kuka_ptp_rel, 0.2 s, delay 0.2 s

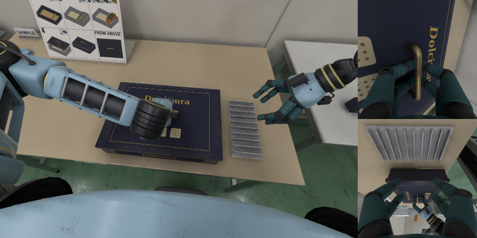R joints 88 83 -85 121 -62 73 35, 390 -217 171, 0 54 -84, -100 -1 0, 60, tips 18 -38 131, 19 38 131, -19 38 131, -19 -38 131. L joints 90 36 -107 138 -139 91 107, 401 83 93, 61 2 -79, 79 -1 61, 0, tips 19 5 127, 19 -6 126, -19 -5 126, -19 6 128. Torso joints 653. Base. Head 6 60. Camera 119 6 536, 49 5 -87, 10 -100 0

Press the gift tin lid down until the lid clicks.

R: GRIP(60.3)
L: PTP_REL {A1 0.09, A2 -0.17, A3 0.22, A4 -0.03, A5 0.28, A6 0.15, A7 0.01}
L: GRIP(3.9)
L: SET_thumb({thumb_x 0.2, thumb_y -3.7, thumb_z -0.7})
L: SET_index({index_x 0.0, index_y 5.3, index_z -1.2})
L: SET_middle({middle_x 0.0, middle_y 4.6, middle_z -1.6})
L: SET_ring({ring_x 0.0, ring_y -4.8, ring_z -1.6})
